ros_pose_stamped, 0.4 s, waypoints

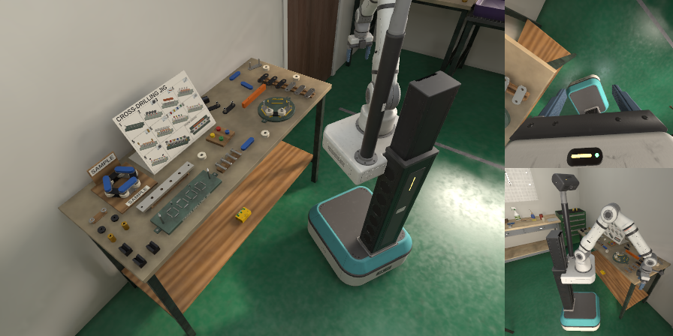R 495 -208 150, 0 0 -100, -29 -96 0, 88. Base. Camera -773 873 1136, 63 -22 -75, -41 -91 -8
pose: {position: {x: 0.4954, y: -0.2081, z: 0.1500}, orientation: {x: 0.989, y: -0.149, z: 0.000, w: 0.001}}
gripper: {position: 0.0875}
base: {forward: 0.0000, left: 0.0000, turn_left: 0.000}

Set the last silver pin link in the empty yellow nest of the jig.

pose: {position: {x: 0.4925, y: -0.2104, z: 0.1515}, orientation: {x: 0.989, y: -0.149, z: 0.001, w: 0.000}}
base: {forward: 0.0777, left: -0.0008, turn_left: 0.174}
